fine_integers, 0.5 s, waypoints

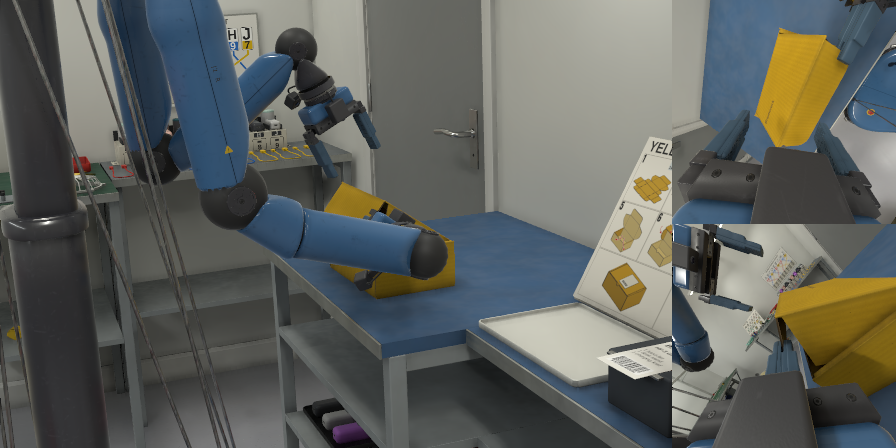R 420 2 131, 0 100 0, 78 0 -63, 2. L 444 123 235, 41 -5 -91, -90 -16 -40, 94. Base. Camera -206 -1534 534, 34 91 -23, 93 -36 -6
42037,223,13110,-14606,-6930,-6942,191,44417,12334,23511,-21645,18650,-5099,9371,0,0,0

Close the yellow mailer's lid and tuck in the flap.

42039,213,13094,-14602,-6939,-6969,22,45456,10094,16436,-21656,21459,-1546,6471,-6,0,1
